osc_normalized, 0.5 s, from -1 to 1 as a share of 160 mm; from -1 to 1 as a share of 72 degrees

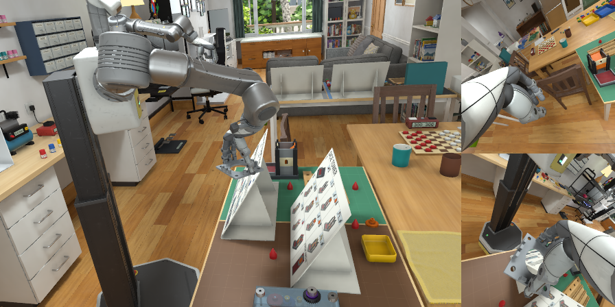R 384 -458 329, 1 -1 -100, -33 94 -1, 100, tips 9 -9 133, 25 107 136, 6 107 136, -11 107 131. L 498 397 489, 0 0 -100, -100 10 0, 12, tips 16 -37 134, 26 -65 136, 7 -65 135, -11 -44 71. Base. Camera 155 -1336 769, 21 89 -40, 96 -27 -8

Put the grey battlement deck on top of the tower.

[0.748, 0.454, 0.013, -0.011, -0.012, -0.145, -0.65, 0.000, 0.000, 0.000, 0.000, 0.000, 0.000, 0.000, 0.000, 0.000, 0.000, 0.000, 0.000, 0.003, -0.002, -0.001, 0.000, 0.000, 0.000, 0.76, 0.000, 0.000, 0.000, 0.000, 0.000, 0.000, 0.000, 0.000, 0.000, 0.000, 0.000, 0.000, 0.000, 0.000, 0.000]
